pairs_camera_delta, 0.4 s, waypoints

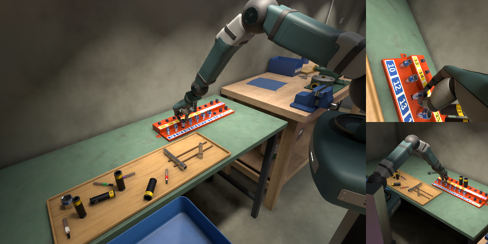R -1 -12 1022, 15 73 66, -87 -22 45, 6, tips 16 32 124, 15 61 125, 7 45 63. Base. Camera 554, -3 -87 -49

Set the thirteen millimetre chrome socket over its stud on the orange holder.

position x=+0 y=+10 z=+5 grip=-6 thumb thumb_x=+0 thumb_y=+10 thumb_z=-3 index index_x=+1 index_y=-9 index_z=-3 middle middle_x=+0 middle_y=+0 middle_z=+0 | base forward=+0 left=+0 turn_left=+0.0
